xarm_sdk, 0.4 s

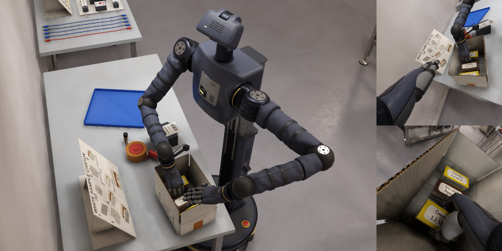R 343 78 74, -14 -24 -96, 14 96 -26, 52, tips 14 12 124, 21 79 125, 4 79 126, -13 78 122, -27 76 110. L 401 391 341, 0 0 -100, -50 87 0, 30, tips 55 -104 74, 27 -144 97, 4 -153 102, -17 -144 98, -40 -122 85. Base. Camera 1007 1023 1648, -43 -56 -71, -81 59 2
right.set_servo_cartesian([342.6, 78.0, 74.1, -165.1, -5.8, 170.4])
right.set_gripper_position(458)
right.move_thumb(14.4, 12.2, 124.4)
right.move_index(20.6, 78.8, 125.1)
right.move_middle(4.3, 79.0, 125.5)
right.move_ring(-12.7, 78.3, 121.5)
right.move_little(-27.1, 76.1, 109.6)
left.set_servo_cartesian([401.1, 390.6, 340.7, -179.8, -0.2, -149.9])
left.set_gripper_position(264)
left.move_thumb(55.4, -103.7, 74.4)
left.move_index(26.5, -143.7, 96.7)
left.move_middle(4.4, -153.3, 102.2)
left.move_ring(-17.5, -144.3, 97.5)
left.move_little(-39.8, -122.1, 85.1)
base.move(0.0, 0.0, 0.0)

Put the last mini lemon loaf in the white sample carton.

right.set_servo_cartesian([342.5, 78.2, 74.1, -165.0, -5.9, 170.4])
right.set_gripper_position(521)
right.move_thumb(14.4, 8.4, 124.5)
right.move_index(20.6, 82.4, 125.3)
right.move_middle(4.2, 82.5, 125.8)
right.move_ring(-12.7, 81.6, 121.6)
right.move_little(-27.1, 78.1, 109.6)
left.move_thumb(56.0, -104.5, 74.5)
left.move_index(26.6, -143.6, 96.7)
left.move_middle(4.5, -153.1, 102.4)
left.move_little(-39.7, -122.6, 84.7)
